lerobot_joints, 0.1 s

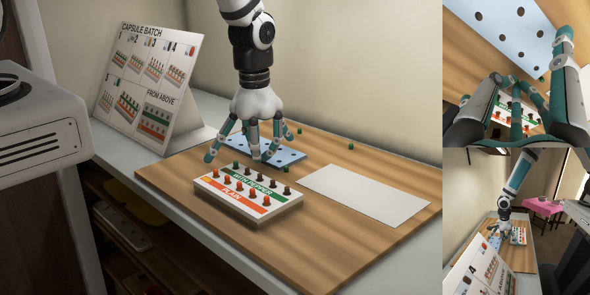R joints -5 43 109 0 27 108, 550 44 49, 0 0 -100, -22 -98 0, 8, tips 0 -11 146, 97 -32 142, 8 10 147, -7 10 147, -100 -33 140. Torso joints 807. Base. Camera 1 -589 451, 53 74 -41, 79 -61 -8
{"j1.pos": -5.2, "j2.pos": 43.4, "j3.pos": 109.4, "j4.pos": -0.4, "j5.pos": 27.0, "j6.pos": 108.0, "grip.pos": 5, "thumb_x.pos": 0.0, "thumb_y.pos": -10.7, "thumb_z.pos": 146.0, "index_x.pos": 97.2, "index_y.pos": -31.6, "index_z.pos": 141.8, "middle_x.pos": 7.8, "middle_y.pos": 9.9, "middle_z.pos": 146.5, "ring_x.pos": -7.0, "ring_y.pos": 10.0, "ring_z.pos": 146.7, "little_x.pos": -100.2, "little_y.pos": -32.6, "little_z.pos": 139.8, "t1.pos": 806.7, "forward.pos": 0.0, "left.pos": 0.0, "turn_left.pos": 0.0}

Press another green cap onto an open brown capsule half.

{"j1.pos": -4.8, "j2.pos": 38.9, "j3.pos": 112.0, "j4.pos": -0.4, "j5.pos": 29.0, "j6.pos": 94.7, "grip.pos": 0, "thumb_x.pos": 0.0, "thumb_y.pos": -3.1, "thumb_z.pos": 141.7, "index_x.pos": 101.0, "index_y.pos": -32.7, "index_z.pos": 139.0, "middle_x.pos": 2.4, "middle_y.pos": 3.9, "middle_z.pos": 141.9, "ring_x.pos": -2.4, "ring_y.pos": 3.3, "ring_z.pos": 142.0, "little_x.pos": -100.2, "little_y.pos": -32.6, "little_z.pos": 140.0, "t1.pos": 806.7, "forward.pos": 0.0, "left.pos": -0.1, "turn_left.pos": 0.0}
